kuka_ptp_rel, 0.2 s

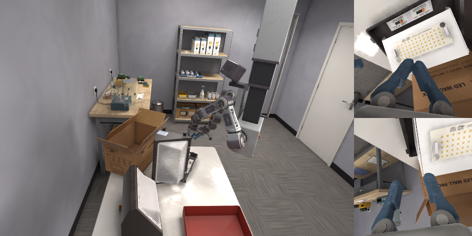R joints 139 -15 35 125 28 26 21, 393 -42 224, 65 15 -75, -22 97 0, 34. L joints 156 -12 15 113 0 -34 -13, 384 120 293, 14 3 -99, 52 85 10, 0. Torso joints 565. Base. Camera -85 1415 1123, 38 -82 -44, -89 -45 8

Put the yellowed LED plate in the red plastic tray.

R: PTP_REL {A1 0.01, A2 -0.05, A3 0.06, A4 0.06, A5 0.06, A6 0.03, A7 0.12}
L: PTP_REL {A1 0.05, A2 0.01, A3 0.01, A4 0.11, A5 0.00, A6 0.04, A7 0.00}
L: GRIP(0.8)
SET_base({forward 5.2, left 34.3, turn_left -3.77})
